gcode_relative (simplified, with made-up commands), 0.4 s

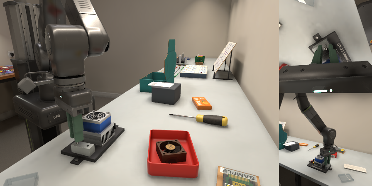R 471 -166 858, 0 0 -100, -99 16 0, 16. Camera 853 -383 1089, -60 75 -29, 78 62 -1

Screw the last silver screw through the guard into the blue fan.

G91 G1 X0.0 Y0.4 Z-0.1 A-0.2 B0.1 C0.0 S0.4
